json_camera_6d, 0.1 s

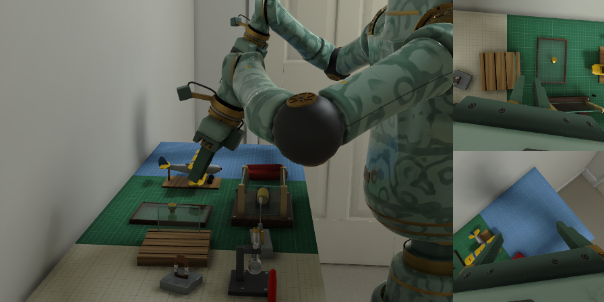R 25 -200 1565, -40 80 44, 51 -20 84, 110. L -55 42 1059, -41 85 34, 28 -23 93, 18. Base. Camera 429, 1 -97 -25
{"right": {"position": [0.025, -0.200, 1.565], "rotation": [-0.762, -0.560, 0.326, 0.507, -0.203, 0.837], "gripper": 0.110}, "left": {"position": [-0.055, 0.042, 1.059], "rotation": [-0.866, -0.479, 0.143, 0.282, -0.231, 0.931], "gripper": 0.018}, "base": [0.000, 0.000, 0.000]}

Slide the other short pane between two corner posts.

{"right": {"position": [0.025, -0.200, 1.565], "rotation": [-0.762, -0.560, 0.326, 0.507, -0.203, 0.837], "gripper": 0.110}, "left": {"position": [-0.075, 0.048, 1.043], "rotation": [-0.894, -0.448, 0.009, 0.128, -0.235, 0.963], "gripper": 0.018}, "base": [0.000, 0.000, 0.000]}
